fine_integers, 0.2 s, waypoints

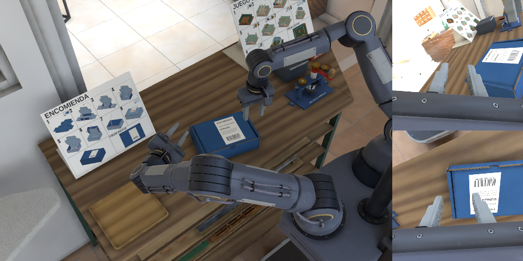R 437 82 162, 1 0 -100, 26 96 0, 48. L 515 331 180, 48 -87 -10, -76 -35 -55, 30. Base. Camera -214 760 1150, 54 -37 -76, -59 -81 -3
43693,8183,16213,4167,31052,28,4784,51519,33128,18042,14278,-15652,18612,3022,0,0,0

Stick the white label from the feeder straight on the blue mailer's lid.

42658,4476,18016,4188,31138,-55,4934,51525,33127,18030,14288,-15653,18612,3022,8,19,0
